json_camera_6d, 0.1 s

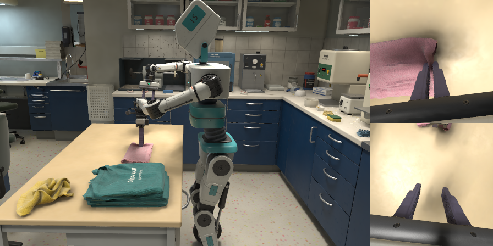R -257 -112 2074, -10 99 2, -99 -10 -1, 49. L -268 132 1876, -2 99 15, 2 -15 99, 9. Base. Camera 1442, 2 -96 -26
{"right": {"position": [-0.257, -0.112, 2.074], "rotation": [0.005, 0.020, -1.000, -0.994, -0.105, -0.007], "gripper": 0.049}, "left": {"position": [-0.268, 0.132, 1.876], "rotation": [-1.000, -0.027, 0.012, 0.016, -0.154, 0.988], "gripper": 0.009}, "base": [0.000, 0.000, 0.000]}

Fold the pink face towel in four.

{"right": {"position": [-0.257, -0.112, 2.074], "rotation": [0.005, 0.020, -1.000, -0.995, -0.104, -0.007], "gripper": 0.049}, "left": {"position": [-0.268, 0.131, 1.874], "rotation": [-1.000, -0.026, 0.011, 0.015, -0.159, 0.987], "gripper": 0.004}, "base": [0.000, 0.000, 0.000]}
